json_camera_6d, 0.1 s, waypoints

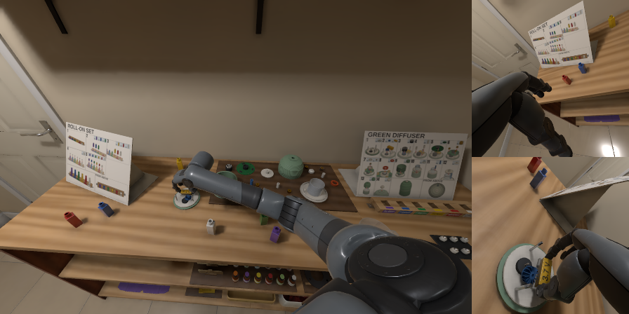R -226 150 732, 1 68 73, -97 -17 17, 29, tips 16 13 124, 26 73 125, 6 45 64, -14 43 56. L -548 207 255, -1 79 61, 43 56 -71, 96, tips 17 13 122, 29 -106 123, 6 -107 125, -18 -107 121. Base. Head -25 38. Camera 611, 0 -79 -62
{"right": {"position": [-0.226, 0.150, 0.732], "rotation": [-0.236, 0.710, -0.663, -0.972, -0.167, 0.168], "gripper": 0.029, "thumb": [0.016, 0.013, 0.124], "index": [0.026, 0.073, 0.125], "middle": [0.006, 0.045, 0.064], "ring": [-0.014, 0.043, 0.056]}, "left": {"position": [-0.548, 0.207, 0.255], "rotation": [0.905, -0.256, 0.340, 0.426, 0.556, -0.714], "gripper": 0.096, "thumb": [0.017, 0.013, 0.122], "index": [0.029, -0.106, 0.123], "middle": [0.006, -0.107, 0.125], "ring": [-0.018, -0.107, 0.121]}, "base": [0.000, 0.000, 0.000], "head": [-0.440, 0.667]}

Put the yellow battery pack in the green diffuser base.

{"right": {"position": [-0.226, 0.154, 0.739], "rotation": [-0.236, 0.646, -0.726, -0.972, -0.151, 0.182], "gripper": 0.014, "thumb": [0.022, 0.042, 0.118], "index": [0.024, 0.046, 0.117], "middle": [0.006, 0.045, 0.064], "ring": [-0.013, 0.042, 0.057]}, "left": {"position": [-0.548, 0.207, 0.255], "rotation": [0.905, -0.264, 0.334, 0.426, 0.559, -0.712], "gripper": 0.096, "thumb": [0.017, 0.013, 0.122], "index": [0.029, -0.106, 0.123], "middle": [0.006, -0.107, 0.125], "ring": [-0.018, -0.107, 0.121]}, "base": [0.000, 0.000, 0.000], "head": [-0.438, 0.667]}
